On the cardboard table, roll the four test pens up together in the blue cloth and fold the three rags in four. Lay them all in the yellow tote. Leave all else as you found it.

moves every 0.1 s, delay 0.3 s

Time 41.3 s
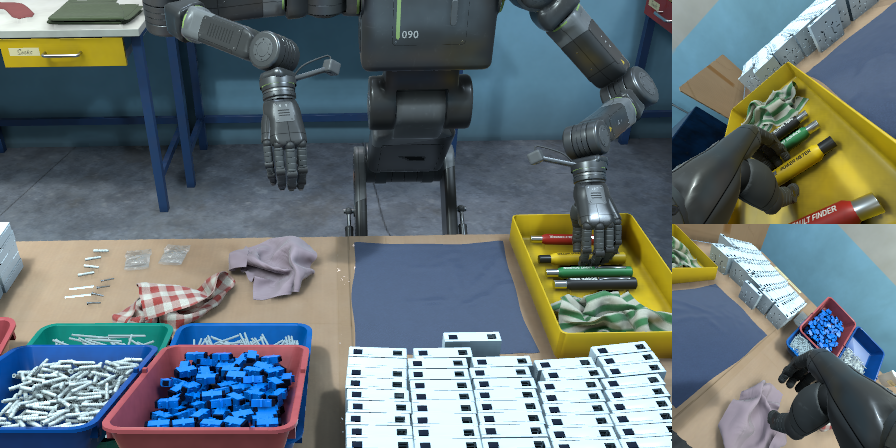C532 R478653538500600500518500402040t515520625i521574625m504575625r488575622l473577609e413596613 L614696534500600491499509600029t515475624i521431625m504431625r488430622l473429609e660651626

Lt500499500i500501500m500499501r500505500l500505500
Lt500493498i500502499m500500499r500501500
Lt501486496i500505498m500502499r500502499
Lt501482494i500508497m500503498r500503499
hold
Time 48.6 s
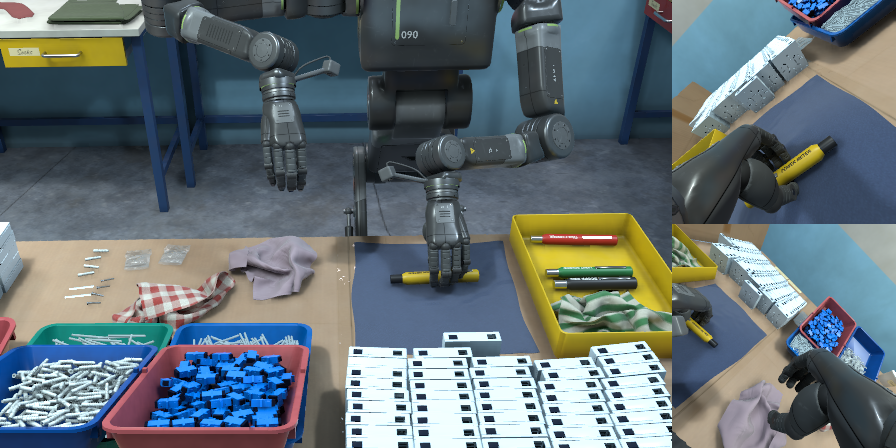C532 R477653538500600500518500402040t515520625i521574625m504575625r488575622l473577609e413596613 L542697521500600492498508600031t515476625i521430625m504431625r488430622l472431609e606663594

L501485501
L502470501
L505462500
L508465501
L518472502
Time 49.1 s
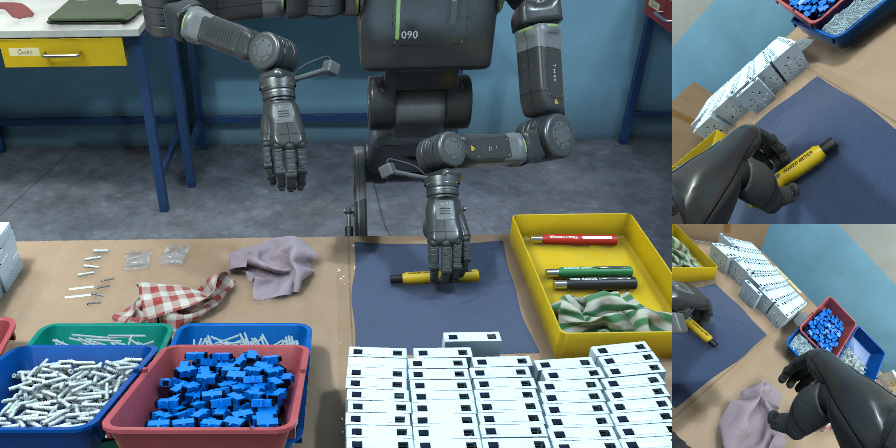C532 R477653538500600500518500402040t515520625i521574625m504575625r488575622l473577609e413596613 L542691521500600492498508600031t515476625i521430625m504430625r488429622l472427609e606662593

L529478503
L540484503e532497503
L546487503e537496506
L548489503e539496509
L548490504
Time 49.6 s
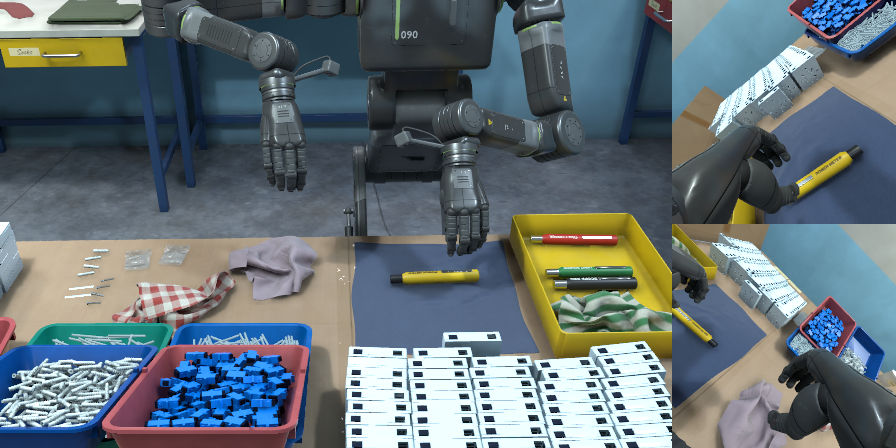C532 R477653538500600500518500402040t515520625i521574625m504575625r488575622l473577609e413596613 L553678522500600492498508600031t515476625i521430625m504430625r488429622l472427609e614660592

L548492504500500500500
L548494503499500500500
L548497503498500500500
L549501503
L549502504498500500500
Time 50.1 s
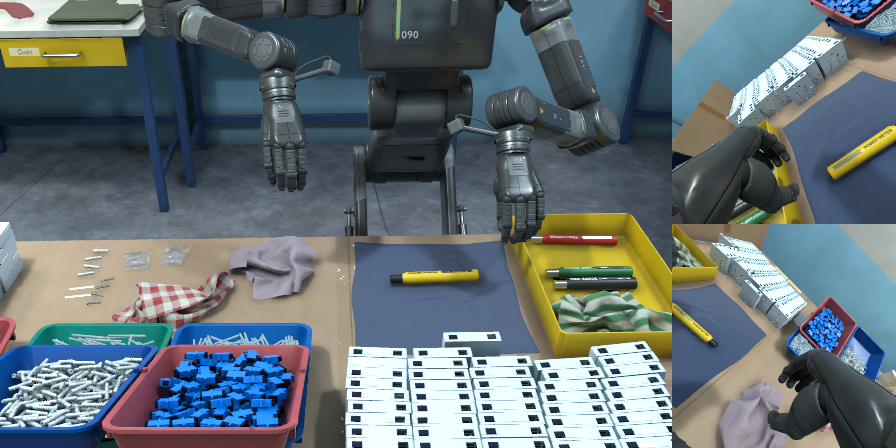C532 R477653538500600500518500402040t515520625i521574625m504575625r488575622l473577609e413596613 L577674523500600491498509600031t515476625i521430625m504430625r488429622l472427609e634657598

L549503503498500500500e538486526
L548503503498500500500
L547505503498500500500
L538511503498500500500
L528517502
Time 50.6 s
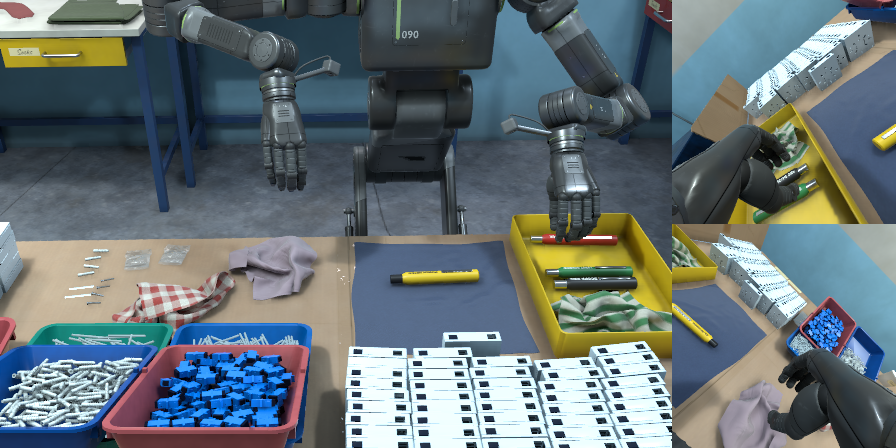C532 R477653538500600500518500402040t515520625i521574625m504575625r488575622l473577609e413596613 L602675524500599488499512599031t515476625i521430625m504430625r488429622l472427609e653652610

L515525501
L506529500
L501521500
hold
hold
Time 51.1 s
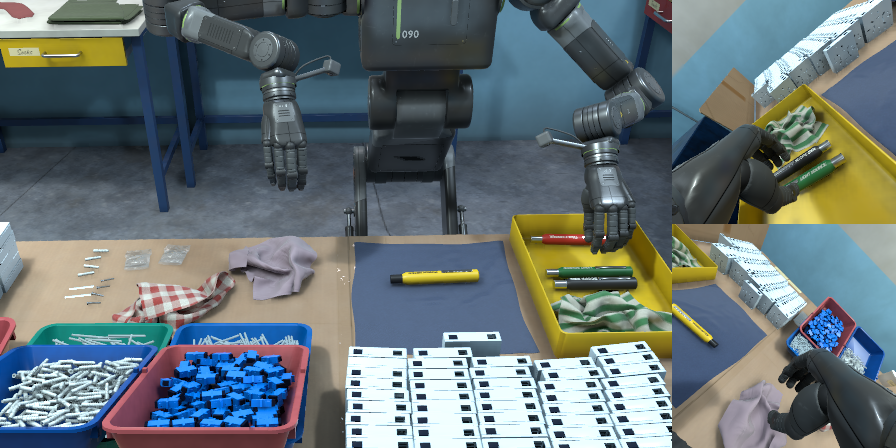C532 R478653538500600500518500402040t515520625i521574625m504575625r488575622l473577609e413596613 L614685525500599486499514599032t515476625i521430625m504430625r488429622l472427609e659650620

hold
L500501501
L500503500
L500505500
L500506500
L500506501
L500505501
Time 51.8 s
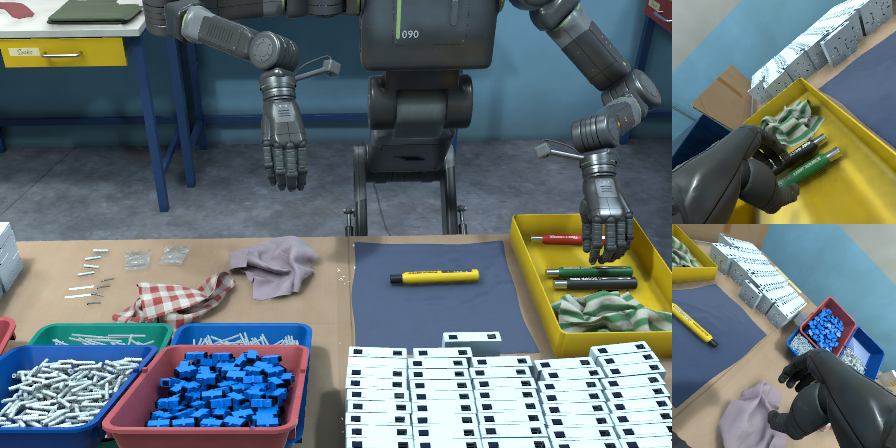C532 R478653538500600500518500402040t515520625i521574625m504575625r488575622l473577609e413596613 L614688525500599486499514599032t515476625i521430625m504430625r488429622l472427609e659651620

L500505500
L500506500
L500506500
L500505500
L500505500
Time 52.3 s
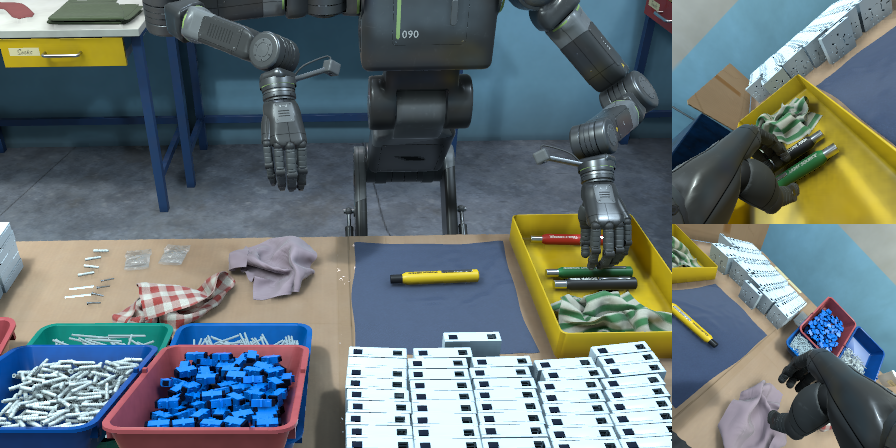C532 R478653538500600500518500402040t515520625i521574625m504575625r488575622l473577609e413596613 L614691525500599486499514599032t515476625i521430625m504430625r488429622l472427609e658652621

L500506500
L500506500
L500505500
L500504501
hold
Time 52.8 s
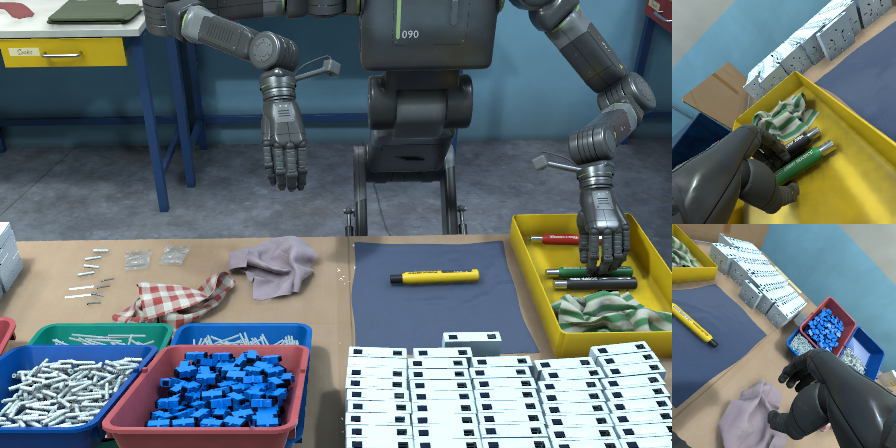C532 R478653538500600500518500402040t515520625i521574625m504575625r488575622l473577609e413596613 L614694525500599486499514599032t515476625i521430625m504430625r488429622l472427609e657653622

hold
L501500500m500499501
hold
hold
hold
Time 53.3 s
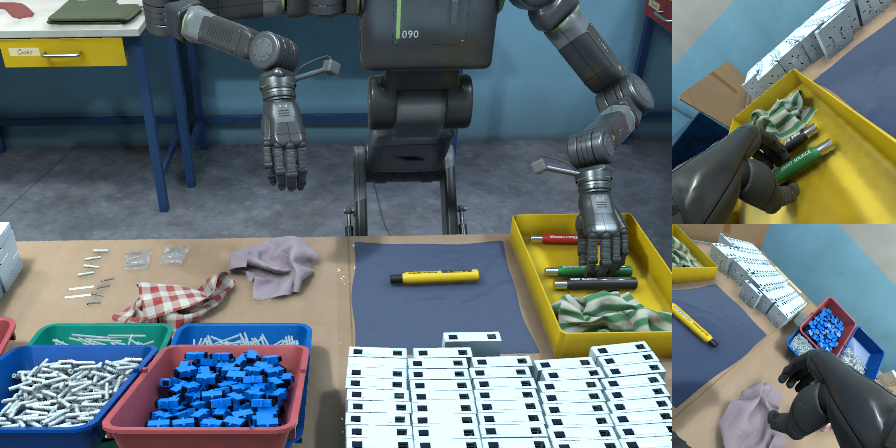C532 R478653538500600500518500402040t515520625i521574625m504575625r488575622l473577609e413596613 L614696525500599486499514599032t515476625i521430625m504430625r488429622l472427609e657654622

L501500499
hold
Lm501500500
hold
hold
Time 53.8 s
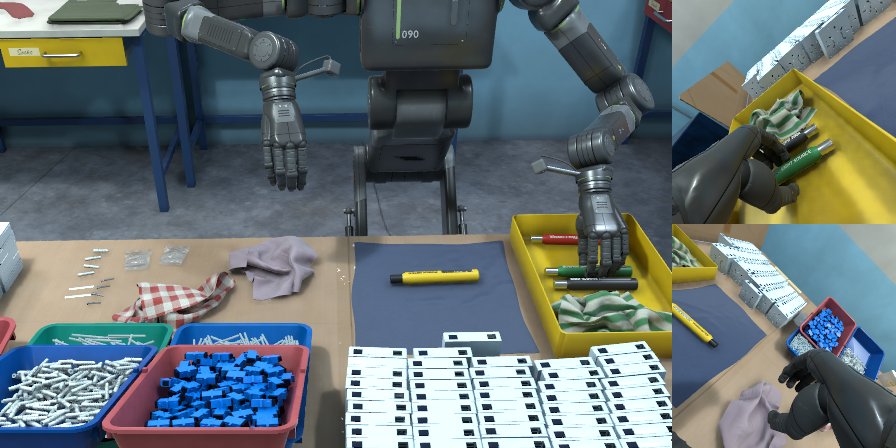C532 R478653538500600500518500402040t515520625i521574625m504575625r488575622l473577609e413596613 L614696525500599486499514599032t515476625i521430625m504429626r488429622l472427609e657653622

L500500499t500494500i500505500m500505500r500505500l500505500
L500500498
Lt500494500i500506500m499505500r500505500l500505500
Lt500495500i500506500m499506500r500505500l500506500
Lt500495500i500506500r500505500l500506500
Lt500496499i500502499m500501499r500506500l500506500
Lt501489496i500504498m501501498r500503499
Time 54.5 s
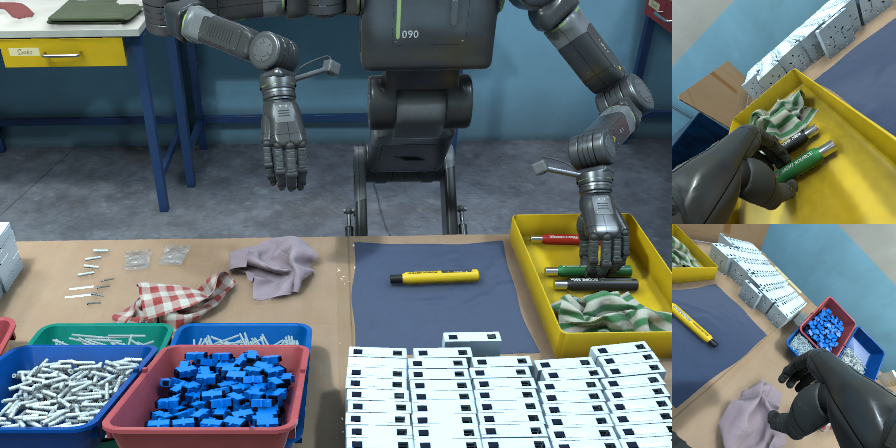C532 R478653538500600500518500402040t515520625i521574625m504575625r488575622l473577609e413596613 L614696524500599486499514599020t515471625i521436626m504435626r488435622l472434609e656654622

L500500500t501482494i500507497m501503498
Lt501481494i500509498r500503499
Lt500483495i500510497m500504499r500502499
hold
hold
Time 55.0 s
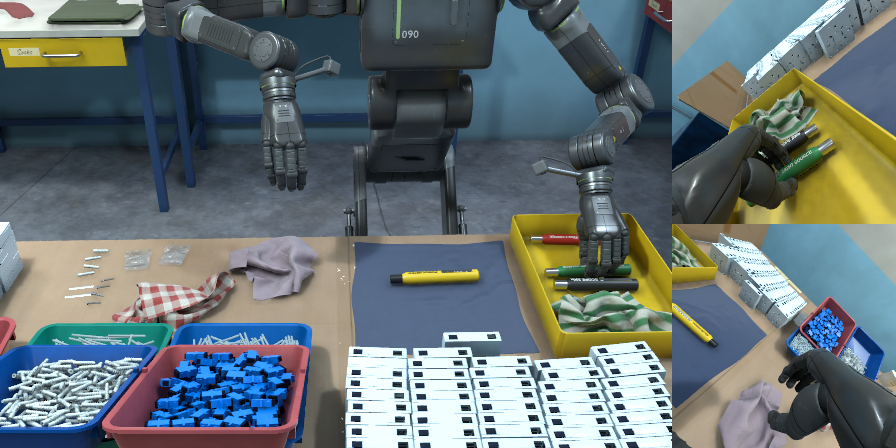C532 R478653538500600500518500402040t515520625i521574625m504575625r488575622l473577609e413596613 L614696524500599486499514599018t516469624i521436625m504436625r487438622l472439609e656654621

L500488500
L500476500
L500469500
L499469500
L499470500
